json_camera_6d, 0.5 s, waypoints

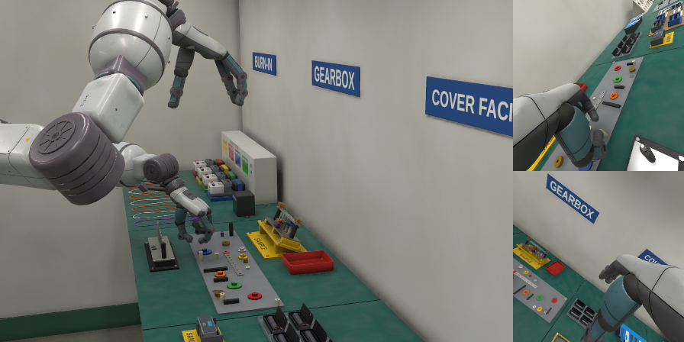R -111 -158 1408, 2 98 22, 94 -10 32, 119, tips 21 -14 152, 30 130 154, 6 130 155. L -179 215 1918, 8 98 18, -89 -1 46, 10, tips 24 -37 133, 27 -79 135, 9 -55 93. Base. Camera 691, -2 -98 -22
{"right": {"position": [-0.111, -0.158, 1.408], "rotation": [-0.335, -0.199, 0.921, 0.942, -0.096, 0.322], "gripper": 0.119, "thumb": [0.021, -0.014, 0.152], "index": [0.030, 0.130, 0.154], "middle": [0.006, 0.130, 0.155]}, "left": {"position": [-0.179, 0.215, 1.918], "rotation": [-0.454, 0.197, -0.869, -0.888, -0.011, 0.461], "gripper": 0.010, "thumb": [0.024, -0.037, 0.133], "index": [0.027, -0.079, 0.135], "middle": [0.009, -0.055, 0.093]}, "base": [0.000, 0.000, 0.000]}

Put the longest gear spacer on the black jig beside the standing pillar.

{"right": {"position": [-0.112, -0.159, 1.408], "rotation": [-0.335, -0.199, 0.921, 0.942, -0.097, 0.322], "gripper": 0.119, "thumb": [0.021, -0.014, 0.152], "index": [0.030, 0.130, 0.154], "middle": [0.006, 0.130, 0.155]}, "left": {"position": [-0.164, 0.217, 1.923], "rotation": [-0.458, 0.198, -0.866, -0.885, -0.007, 0.466], "gripper": 0.011, "thumb": [0.024, -0.037, 0.133], "index": [0.026, -0.080, 0.135], "middle": [0.009, -0.055, 0.093]}, "base": [0.000, 0.000, 0.000]}
